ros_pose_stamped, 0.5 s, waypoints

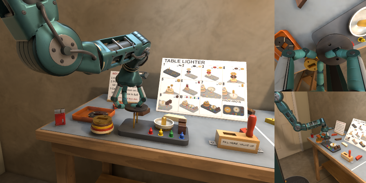R 527 -37 87, 0 7 -100, -78 -63 -5, 25, tips 0 -20 135, 20 11 135, -17 10 135. Base. Camera -19 -307 300, 90 37 -24, 39 -92 4
pose: {position: {x: 0.5268, y: -0.0372, z: 0.0870}, orientation: {x: -0.902, y: 0.430, z: 0.012, w: 0.031}}
gripper: {position: 0.0249}
thumb: {thumb_x: 0.0000, thumb_y: -0.0197, thumb_z: 0.1354}
index: {index_x: 0.0199, index_y: 0.0115, index_z: 0.1353}
middle: {middle_x: -0.0170, middle_y: 0.0098, middle_z: 0.1354}
base: {forward: 0.0000, left: 0.0000, turn_left: 0.000}

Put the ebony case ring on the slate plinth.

pose: {position: {x: 0.5260, y: -0.0368, z: 0.0568}, orientation: {x: -0.902, y: 0.430, z: 0.013, w: 0.031}}
gripper: {position: 0.0099}
thumb: {thumb_x: 0.0000, thumb_y: -0.0137, thumb_z: 0.1314}
index: {index_x: 0.0059, index_y: 0.0055, index_z: 0.1283}
middle: {middle_x: -0.0030, middle_y: 0.0088, middle_z: 0.1264}
